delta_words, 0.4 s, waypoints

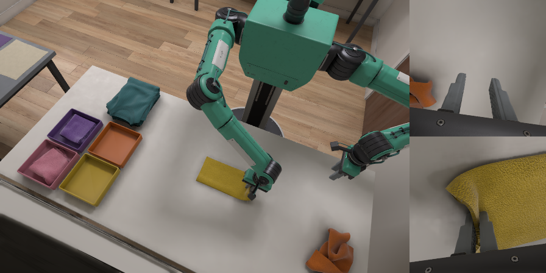R 237 1031 348, -15 99 6, -91 -16 38, 6. L 530 856 348, -12 99 -4, 47 9 88, 34. Base. Camera 1049, 3 86 50, 100 -4 0

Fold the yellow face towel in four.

R up 14 away 2 tipaway 1 tipleft 2 close 2 L right 0 tipaway 0 B500500500
